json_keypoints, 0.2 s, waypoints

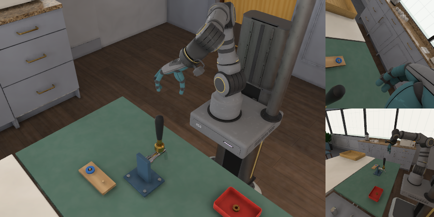R 396 -9 348, 0 0 -100, 47 -88 0, 60, tips 13 3 104, 20 76 105, 5 75 105. Base. Camera 943 516 899, -54 -55 -64, -72 70 0
{"arm": {"points": [396.1, -9.3, 468.4, 377.4, 26.1, 348.4, 415.2, -44.3, 348.3], "thumb": [13.0, 2.9, 104.2], "index": [20.2, 75.6, 105.0], "middle": [5.2, 75.2, 104.9]}, "base": [0.0, 0.0, 0.000]}

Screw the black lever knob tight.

{"done": true}
